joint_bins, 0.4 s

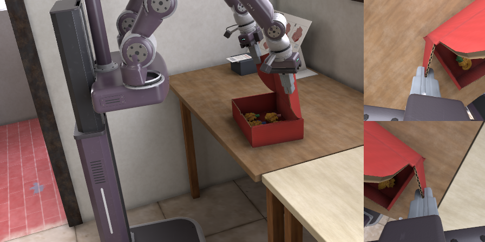R joints 9 33 13 98 19 24 -72, 522 -232 215, 24 10 -97, 71 -70 10, 2. L joints -10 36 8 100 9 21 -45, 525 94 214, 24 -10 -97, -72 -69 -11, 2. Torso joints 769. Base. Camera 24 -1465 754, 10 90 -43, 98 -16 -11

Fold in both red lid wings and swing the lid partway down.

119 120 131 144 124 107 193 0 117 123 131 139 99 113 222 0 128 128 128 128
